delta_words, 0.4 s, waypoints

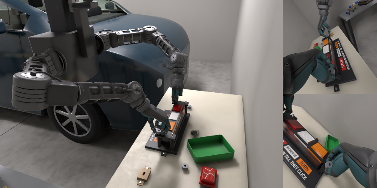R 45 556 732, 1 100 -1, 99 -1 -14, 18, tips 15 30 125, 24 62 125, 6 63 126, -10 43 56. L 157 552 1011, -1 100 1, 14 -1 99, 19, tips 15 -29 124, 24 -62 125, 6 -64 126, -10 -43 56. Base. Camera 1517, -3 45 89, 100 6 0

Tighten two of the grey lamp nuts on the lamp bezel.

R right 1 cw 48 tipright 1 close 15t502515496i498493498m500492496r500499501 L near 1 cw 45 close 15t500485496i499506498m500507497r500500500 B500500500
